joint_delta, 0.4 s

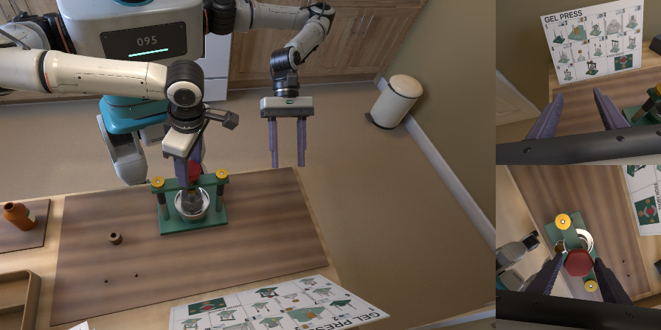R joints 117 10 -103 83 -63 87 22, 452 -6 265, -1 -1 -100, 72 -69 0, 62. L joints 83 76 -79 133 -124 56 49, 517 236 255, 74 -24 -62, -31 -95 0, 59. Torso joints 375. Base. Camera 840 -124 860, -48 35 -81, 44 89 12

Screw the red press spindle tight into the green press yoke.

R459505554496455538017500 L501500500500501500499500 B500500500
